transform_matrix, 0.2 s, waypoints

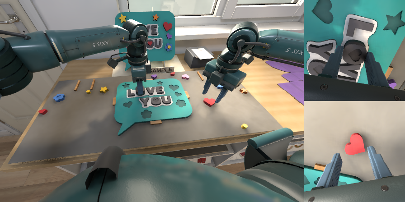R 354 -335 62, 0 0 -100, -94 -34 0, 47. L 483 -82 53, 0 0 -100, 99 -15 0, 39. Base. Head -16 48. Camera 105 -22 390, 64 -19 -74, -28 -96 0
right matrix: 0.343 -0.939 0.000 0.354 -0.939 -0.343 0.001 -0.335 -0.001 -0.001 -1.000 0.062; gripper: 0.047
left matrix: 0.147 0.989 0.005 0.483 0.989 -0.147 0.001 -0.082 0.002 0.005 -1.000 0.053; gripper: 0.039
base: 0.000 0.000 0.000
head: -0.286 0.837

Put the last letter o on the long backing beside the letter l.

right matrix: 0.342 -0.940 0.000 0.354 -0.940 -0.342 0.001 -0.335 -0.001 -0.001 -1.000 0.052
left matrix: 0.146 0.989 0.004 0.483 0.989 -0.146 -0.003 -0.082 -0.002 0.004 -1.000 0.049; gripper: 0.031
